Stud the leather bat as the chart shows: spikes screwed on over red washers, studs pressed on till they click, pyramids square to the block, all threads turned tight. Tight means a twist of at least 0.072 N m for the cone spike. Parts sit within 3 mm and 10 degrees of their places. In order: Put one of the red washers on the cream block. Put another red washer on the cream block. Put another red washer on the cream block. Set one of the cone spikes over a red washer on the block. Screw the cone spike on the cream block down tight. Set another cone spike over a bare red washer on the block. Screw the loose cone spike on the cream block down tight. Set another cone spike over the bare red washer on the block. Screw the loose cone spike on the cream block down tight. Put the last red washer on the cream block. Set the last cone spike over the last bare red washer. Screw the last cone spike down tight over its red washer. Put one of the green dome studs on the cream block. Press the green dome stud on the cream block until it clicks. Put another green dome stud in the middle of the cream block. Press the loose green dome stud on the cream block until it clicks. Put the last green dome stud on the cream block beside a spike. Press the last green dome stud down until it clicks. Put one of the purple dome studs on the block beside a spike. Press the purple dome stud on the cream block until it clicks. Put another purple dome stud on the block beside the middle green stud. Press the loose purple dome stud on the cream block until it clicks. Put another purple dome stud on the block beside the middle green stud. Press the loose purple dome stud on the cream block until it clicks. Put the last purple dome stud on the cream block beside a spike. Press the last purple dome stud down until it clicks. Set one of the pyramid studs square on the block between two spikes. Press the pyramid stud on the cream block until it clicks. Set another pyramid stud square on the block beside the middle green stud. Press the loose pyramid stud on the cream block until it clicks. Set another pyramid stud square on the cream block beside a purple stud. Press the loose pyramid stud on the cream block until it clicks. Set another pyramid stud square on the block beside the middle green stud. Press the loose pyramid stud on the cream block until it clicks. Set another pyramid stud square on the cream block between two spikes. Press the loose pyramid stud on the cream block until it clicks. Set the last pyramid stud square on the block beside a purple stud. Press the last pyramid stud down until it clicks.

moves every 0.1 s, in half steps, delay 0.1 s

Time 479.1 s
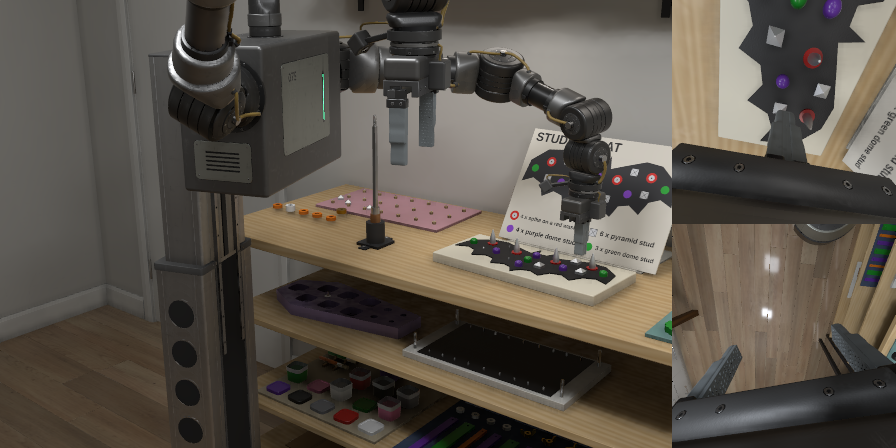C517 R524561524500600500538500592110e461488533 L628650685500600500570500572009e589557729

L436492591499484502500
L433498594499484502505
L434500590501486503500
L433502590501486503500
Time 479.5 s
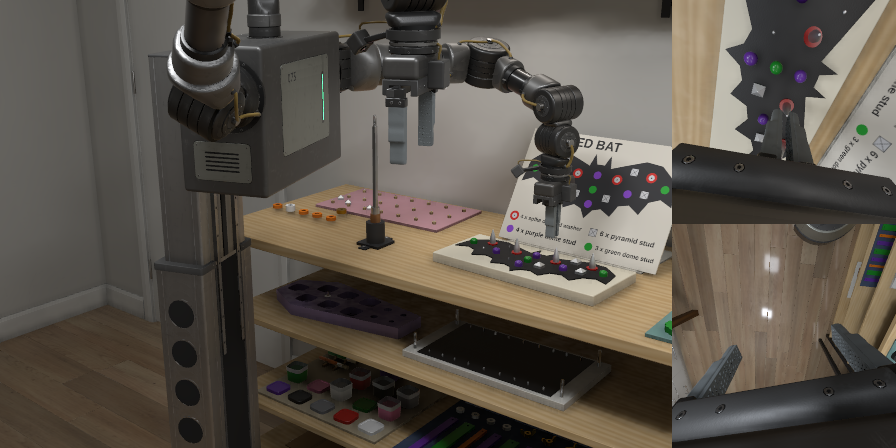C517 R524561525500600500538500592110e461488533 L613648706500600500561500580007e583556754

L433500590500484500500
L434500592500484500503e449496596
L434500590499486502500
L434500590499486502500
